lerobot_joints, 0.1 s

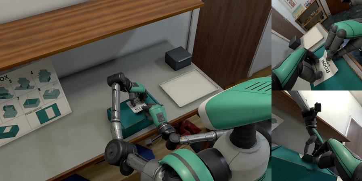R joints 41 15 -73 103 -62 -78 92, 537 50 106, 88 3 -47, 47 -14 87, 0, tips 16 39 124, 18 50 125, 6 45 63, -10 43 56, -22 42 50. L joints 70 17 -42 65 78 -86 -55, 596 49 91, 1 -1 -100, -5 100 -1, 30, tips 15 -23 124, 21 -68 125, 4 -70 125, -13 -71 122, -27 -72 109. Torso joints 212. Base. Camera -223 529 1110, 62 -35 -70, -50 -87 -1
{"right_j1.pos": 40.9, "right_j2.pos": 14.8, "right_j3.pos": -72.9, "right_j4.pos": 102.8, "right_j5.pos": -62.5, "right_j6.pos": -77.7, "right_j7.pos": 92.2, "right_grip.pos": 0, "right_thumb_x.pos": 16.0, "right_thumb_y.pos": 38.6, "right_thumb_z.pos": 123.7, "right_index_x.pos": 18.0, "right_index_y.pos": 49.5, "right_index_z.pos": 125.1, "right_middle_x.pos": 6.1, "right_middle_y.pos": 45.0, "right_middle_z.pos": 63.1, "right_ring_x.pos": -10.2, "right_ring_y.pos": 42.6, "right_ring_z.pos": 55.6, "right_little_x.pos": -21.9, "right_little_y.pos": 42.0, "right_little_z.pos": 50.5, "left_j1.pos": 69.8, "left_j2.pos": 17.3, "left_j3.pos": -42.1, "left_j4.pos": 65.2, "left_j5.pos": 77.7, "left_j6.pos": -86.1, "left_j7.pos": -55.2, "left_grip.pos": 32, "left_thumb_x.pos": 14.8, "left_thumb_y.pos": -23.4, "left_thumb_z.pos": 123.9, "left_index_x.pos": 20.7, "left_index_y.pos": -67.8, "left_index_z.pos": 124.9, "left_middle_x.pos": 4.1, "left_middle_y.pos": -69.6, "left_middle_z.pos": 125.2, "left_ring_x.pos": -12.6, "left_ring_y.pos": -70.9, "left_ring_z.pos": 121.8, "left_little_x.pos": -27.3, "left_little_y.pos": -72.3, "left_little_z.pos": 109.2, "t1.pos": 212.2, "forward.pos": 0.0, "left.pos": 0.0, "turn_left.pos": 0.0}

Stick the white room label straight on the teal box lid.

{"right_j1.pos": 41.0, "right_j2.pos": 14.7, "right_j3.pos": -72.8, "right_j4.pos": 103.1, "right_j5.pos": -62.4, "right_j6.pos": -77.7, "right_j7.pos": 92.0, "right_grip.pos": 0, "right_thumb_x.pos": 18.2, "right_thumb_y.pos": 49.7, "right_thumb_z.pos": 120.2, "right_index_x.pos": 18.0, "right_index_y.pos": 42.6, "right_index_z.pos": 122.7, "right_middle_x.pos": 6.2, "right_middle_y.pos": 45.0, "right_middle_z.pos": 63.1, "right_ring_x.pos": -10.5, "right_ring_y.pos": 42.4, "right_ring_z.pos": 55.7, "right_little_x.pos": -21.5, "right_little_y.pos": 42.0, "right_little_z.pos": 50.5, "left_j1.pos": 68.7, "left_j2.pos": 17.2, "left_j3.pos": -42.5, "left_j4.pos": 64.0, "left_j5.pos": 77.2, "left_j6.pos": -85.0, "left_j7.pos": -56.4, "left_grip.pos": 33, "left_thumb_x.pos": 14.9, "left_thumb_y.pos": -23.7, "left_thumb_z.pos": 124.1, "left_index_x.pos": 20.6, "left_index_y.pos": -70.1, "left_index_z.pos": 125.6, "left_middle_x.pos": 3.8, "left_middle_y.pos": -69.7, "left_middle_z.pos": 124.9, "left_ring_x.pos": -12.7, "left_ring_y.pos": -70.8, "left_ring_z.pos": 121.8, "left_little_x.pos": -27.4, "left_little_y.pos": -72.1, "left_little_z.pos": 109.2, "t1.pos": 211.3, "forward.pos": 0.0, "left.pos": 0.1, "turn_left.pos": 0.0}
